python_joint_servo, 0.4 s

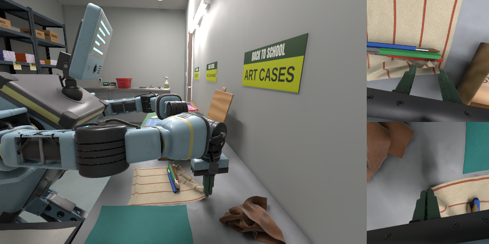R joints 134 28 -101 68 102 -84 -59, 647 -199 32, 1 5 -100, -99 -15 -1, 2. L joints 132 8 -91 78 97 -92 72, 548 -5 59, -1 1 -100, -4 100 1, 46. Torso joints 277. Base. Camera 524 -751 398, 7 97 -23, 100 -6 2
right.servo_j([2.336, 0.488, -1.764, 1.195, 1.779, -1.470, -1.032])
right.gripper.move(0.002)
left.servo_j([2.312, 0.147, -1.588, 1.367, 1.699, -1.609, 1.262])
left.gripper.move(0.046)
torso.move(0.277)
base.move(0.000, 0.000, 0.000)

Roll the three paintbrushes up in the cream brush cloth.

right.gripper.move(0.000)
left.servo_j([2.285, 0.148, -1.602, 1.373, 1.676, -1.586, 1.365])
